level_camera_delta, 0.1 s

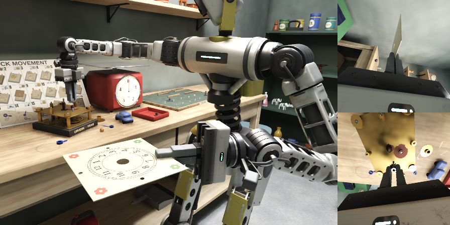R -389 232 998, 0 100 0, 39 -1 92, 13. L -5 200 413, -96 0 -27, 0 -100 0, 1. Base. Camera 370, 1 27 96, 100 -3 0

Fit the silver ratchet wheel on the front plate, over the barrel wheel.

R501521500500500500487 L500499500500500501499
